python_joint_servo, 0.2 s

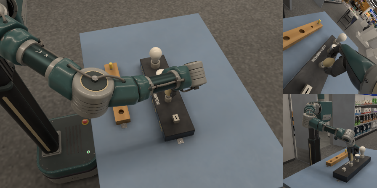R joints 73 47 -90 63 124 -72 -95, 565 -235 116, 0 0 -100, -17 99 0, 40, tips 15 19 124, 24 74 125, 7 74 125, -10 40 66, -21 39 60. Torso joints 780. Base. Camera 347 -770 874, 12 58 -81, 97 -23 -2
arm.servo_j([1.269, 0.823, -1.570, 1.099, 2.161, -1.265, -1.657])
arm.gripper.move(0.040)
arm.move_thumb(0.015, 0.019, 0.124)
arm.move_index(0.024, 0.074, 0.125)
arm.move_middle(0.007, 0.074, 0.125)
arm.move_ring(-0.010, 0.040, 0.066)
arm.move_little(-0.021, 0.039, 0.060)
torso.move(0.780)
base.move(0.000, 0.000, 0.000)

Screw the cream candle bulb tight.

arm.servo_j([1.306, 0.643, -1.604, 0.859, 2.103, -1.592, -2.088])
arm.gripper.move(0.039)
arm.move_ring(-0.010, 0.041, 0.066)
